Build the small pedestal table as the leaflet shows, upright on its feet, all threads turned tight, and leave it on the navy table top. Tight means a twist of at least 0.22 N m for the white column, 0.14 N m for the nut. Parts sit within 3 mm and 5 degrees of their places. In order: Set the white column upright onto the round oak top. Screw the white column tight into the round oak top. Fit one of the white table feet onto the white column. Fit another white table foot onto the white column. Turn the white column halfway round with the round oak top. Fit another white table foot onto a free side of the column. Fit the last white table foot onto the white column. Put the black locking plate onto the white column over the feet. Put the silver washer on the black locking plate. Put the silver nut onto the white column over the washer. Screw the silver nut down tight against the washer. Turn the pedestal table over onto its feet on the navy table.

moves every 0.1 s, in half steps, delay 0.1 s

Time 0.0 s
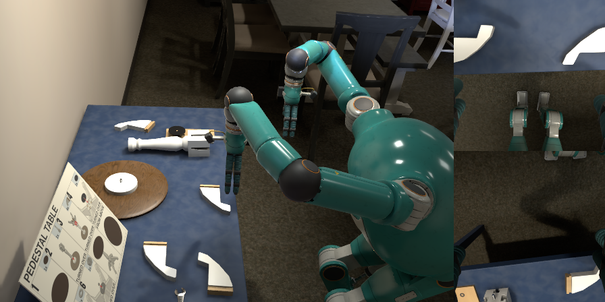C535 R567707602500600501498501400126t500425646i512574647m488574647e602667664 L518702519501600500503500600126t500575645i512426647m488426647e551656453

hold
R500496500 L500496500
R500488500e497494499 L500486500e498500501
R502476499e496486500 L503474501e496496502
R502464499e496478500 L500462500e496486502
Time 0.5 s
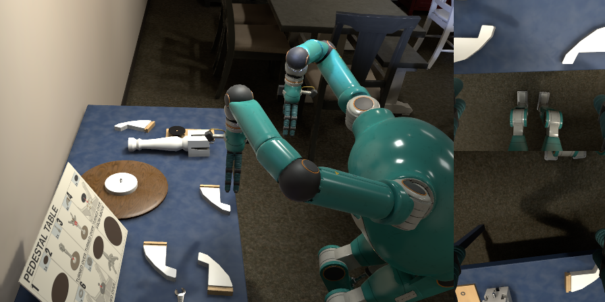C535 R567704602500600501498501400126t500425646i512574647m488574647e601665664 L519699519501600500503500600126t500575645i512426647m488426647e551655453

R500454500e495472498 L500454500e500476504
R500454500501500502500e492474497 L500454500e502472504
R500456500e495472498 L500456500499500503500e502470504
R500458500e497468499 L500458500e504466503
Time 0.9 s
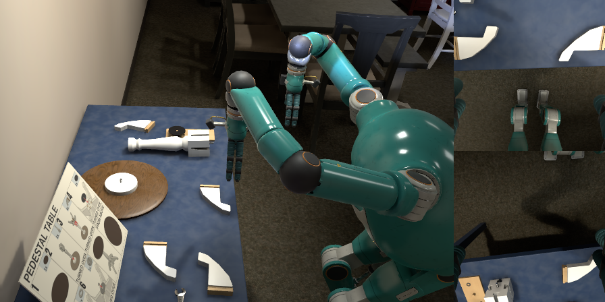C535 R567693602499600501498501400126t500425646i512574647m488574647e600659663 L518688519500600500503500600126t500575645i512426647m488426647e551649454

R500456500e497466499 L502456499e505464504
R500460500e499466498 L500458500e506462504
R500464500e502468499 L500462500e505464502
R500460500e501466497 L500460500e506464504
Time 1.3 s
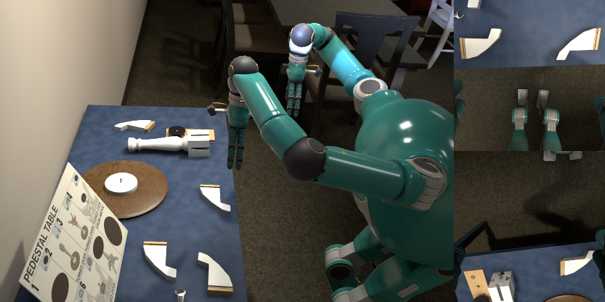C535 R567685602499600501498501400126t500425646i512574647m488574647e599653663 L519680519499600500503500600126t500575645i512426647m488426647e552643455

R500464500e502468499 L501464502e506468504
R502464499e502470499 L502464499e506466504
R500466500499500503500e502470499 L500464500e508466503
R500462500e504466498 L500460500e511460503
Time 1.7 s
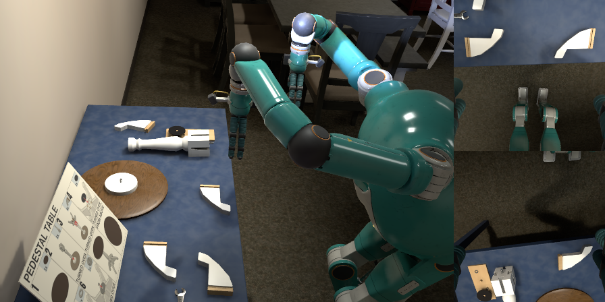C535 R567677602499600501498501400126t500425646i512574647m488574647e599646663 L519672519499600500503500600126t500575645i512426647m488426647e554635456

R500454500e504458495 L500454500501500502500e516452505
R502454499e504456495 L502456499e516452505
R502458499e506460495 L502460499e518456509
R500464500502500499500e505462493 L498466501e518458513
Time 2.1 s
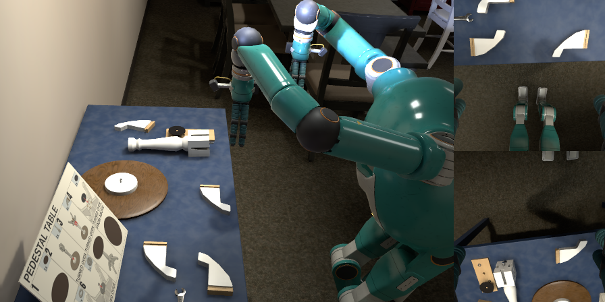C535 R567667602498600501498501400126t500425646i512574647m488574647e600638662 L519662519498600500503500600126t500575645i512426647m488426647e557625457

R498474501501500497500e508466494 L498476501499500498500e521462514
R497488499e506482495 L497492499e515480512
R496502500501500497500e498500496 L496506500501500497500
Re495506498 L497510499
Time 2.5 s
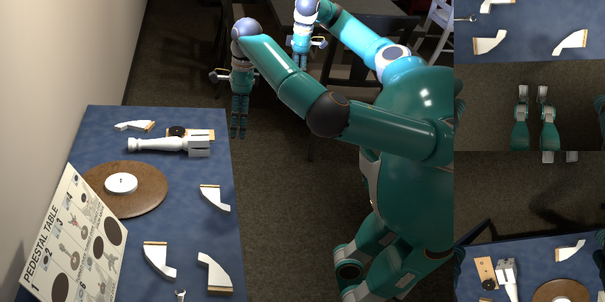C535 R567662602499600501498501400126t500425646i512574647m488574647e602631661 L519657519500600500503500600126t500575645i512426647m488426647e561617459

hold
hold
L503492501
hold
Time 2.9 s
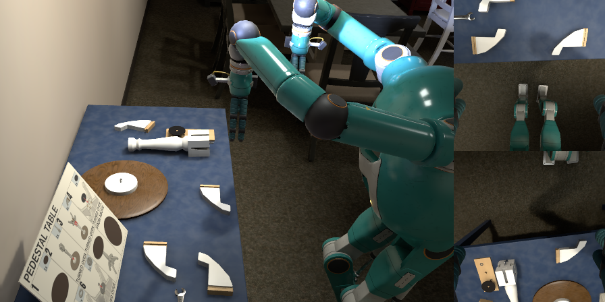C535 R567663602500600501498501400126t500425646i512574647m488574647e601632660 L518659519501600501503499600126t500575645i512426647m488426647e560619459

B504499499
B513496496
B523493493
B532490491
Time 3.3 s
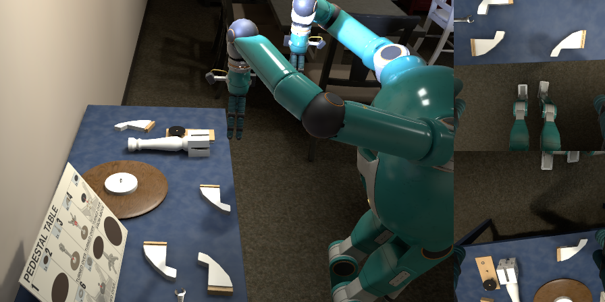C535 R563663604500600501497501400126t500425646i512574647m488574647e597632663 L514658522500600501504499600126t500575645i512426647m488426647e554619462

L493502504499500498500 B540487488
B547485486
B553483484
B557481483
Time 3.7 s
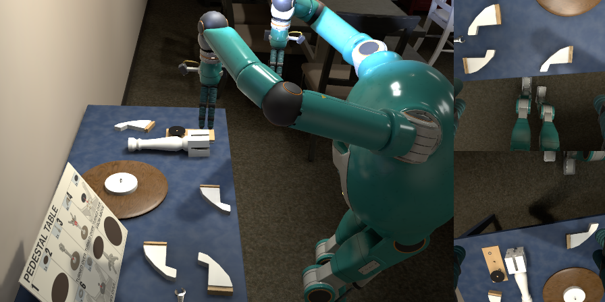C535 R549663613500600501494501400126t500425646i512574647m488574647e587632669 L496658533501600500508500600126t500575645i512426647m488426647e538619470

B561480482
B563480481
R500500500 B563480480
B562480481
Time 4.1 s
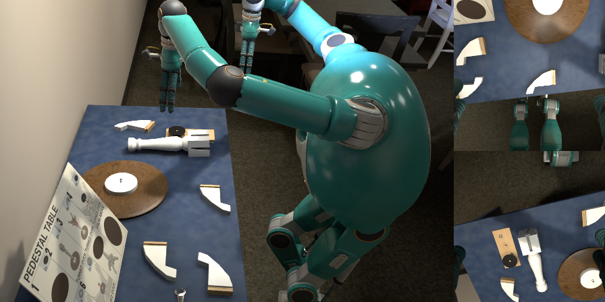C535 R526663629500600501488501401126t500425646i512574647m488574647e569632682 L469659552501600500513500599126t500575645i512426647m488426647e509619486

L502498499 B559480482
B555482483
B550484485
B544486487
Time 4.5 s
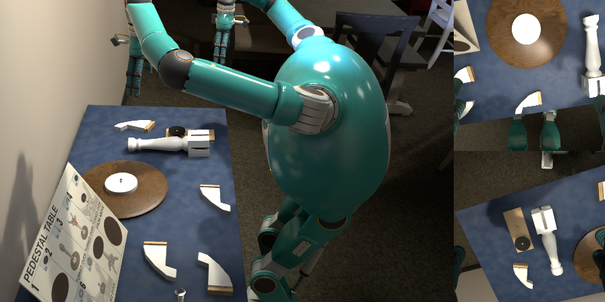C535 R506663645500600501482501402126t500425646i512574647m488574647e551632696 L445659571501600500519500598126t500575645i512426647m488426647e480619504

B537488489
B528491492
B519494494
B509497497
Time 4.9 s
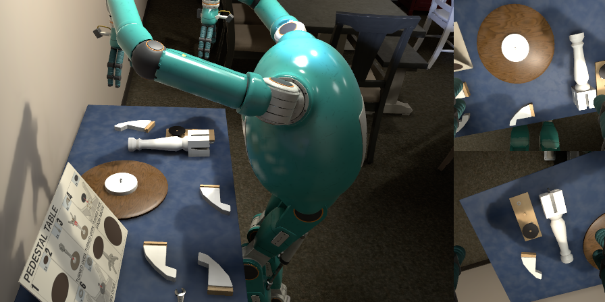C535 R494663655500600501479501402126t500425646i512574647m488574647e540632705 L431659583501600500522500598126t500575645i512426647m488426647e463618516

hold
hold
hold
hold
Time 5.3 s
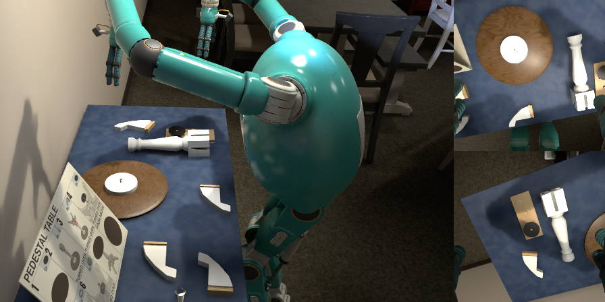C535 R495663655500600501479501402126t500425646i512574647m488574647e539632706 L431658583501600500522500598126t500575645i512426647m488426647e461618517

R496506500t500501500i500499500m500499500
R491524491494498505500t500509500i500491500m500491500e515494503
R484548481489496510500t500512500i500488500m500488500e521500505
R474574471490492507500t500511500i500489500m500489500e494528501
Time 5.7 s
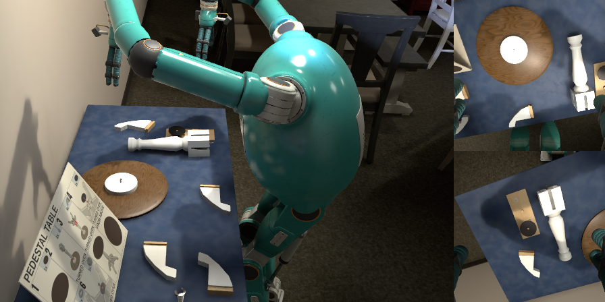C535 R493667654497600498480498402120t500431646i512568647m488568647e540631707 L431659583501600500522500598126t500575645i512426647m488426647e461619517

R460592462494486501500i500501500m500501500e460552491
R452602455500484496500t500503502i500497501m500497501
R449600450504482494500t500497499i500497499m500497499
R450602447505482493500t500500499i500497499m500497499
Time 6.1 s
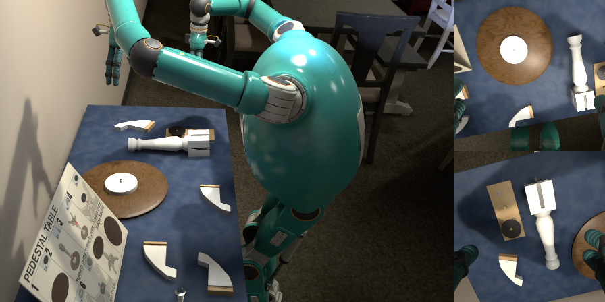C535 R484687645499600495490495401106t500438647i512562648m488562648e533641705 L431658583501600500522500598126t500575645i512426647m488426647e461618517

R453602448504484495500t500502499i500498499m500498499
R454602450505484497500t500506501i500496501m500496501
R456602453507486496500t500515501i500489501m500489501
R471604465505490497500t500501500i500498500m500498500
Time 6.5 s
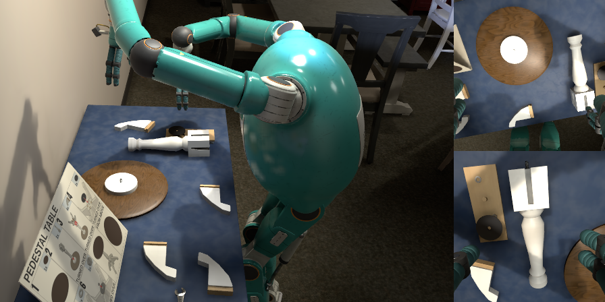C535 R473710634504600499503499400099t500441646i512557647m488557647e517657694 L431658583501600500522500598126t500575645i512426647m488426647e461618517

R489602483t500505500i500495500m500495500
R500584496499498503500t500493499i500505499m500505499
R502560499
R501532502t500495499
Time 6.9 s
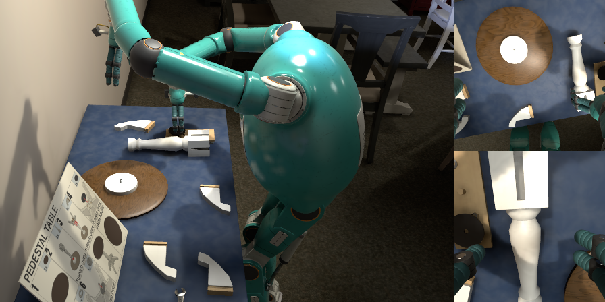C535 R471732630505600500507500400096t500443646i512555647m488555647e514670687 L431658583501600500522500598126t500575645i512426647m488426647e461618517

hold
hold
Ri500501500m500501500
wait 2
R503516501t500510500i500491500m500491500
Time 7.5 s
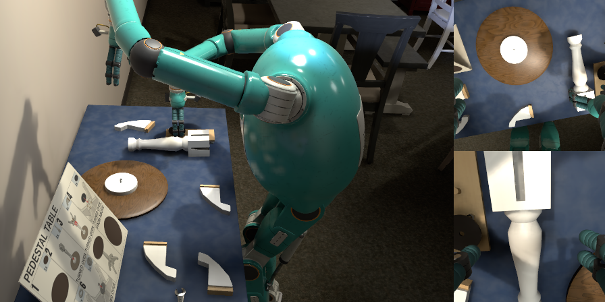C535 R471733630504600500506500400100t500441646i512558647m488558647e514670688 L431658583501600500522500598126t500575645i512426647m488426647e461618517

R508536503t500513500i500488500m500488500
R511552503i500488500m500488500
R510558506t500506500i500488500m500488500
R509558504t500503500i500488500m500488500
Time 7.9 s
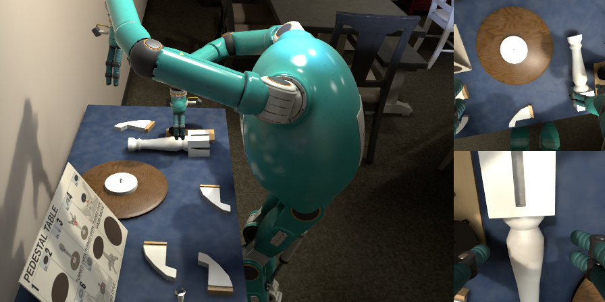C535 R472740631505600500506500400078t500452646i512547646m488547646e516674687 L431658583501600500522500598126t500575645i512426647m488426647e461618517

R505552502t500504500i500488500m500488500
R503542501t500507500i500488500m500488500
R500532500t500509500i500488500m500488500
R502520499t500511500i500489500m500489500
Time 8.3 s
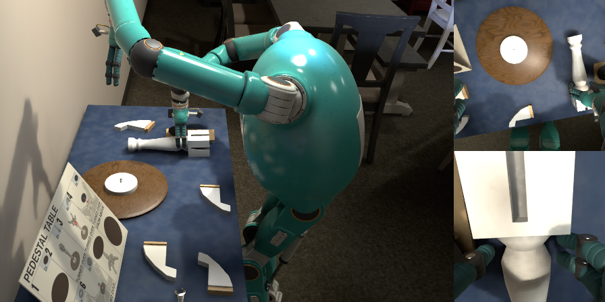C535 R474752632505600500506500400056t500458646i512532647m488532647e518680686 L431658583501600500522500598126t500575645i512426647m488426647e461618517

R500510500t500512500i500501500m500495500
R501506502i500503500m500501500
Rt500508498i500492498m500493498
Rt500516495i500481495m500484495
